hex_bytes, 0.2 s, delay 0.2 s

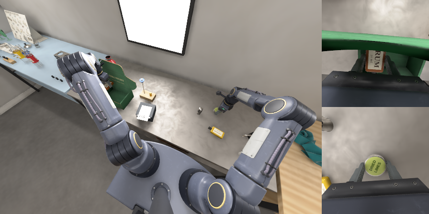R 443 716 425, -8 99 6, 62 1 78, 56. L -415 606 594, 4 99 9, 90 0 -43, 51. Base. Head 25 57. Camera 734, 0 84 54, 100 0 0

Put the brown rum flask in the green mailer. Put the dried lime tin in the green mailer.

8008008008008008008EE7F680584F8008008009AE800800800800800
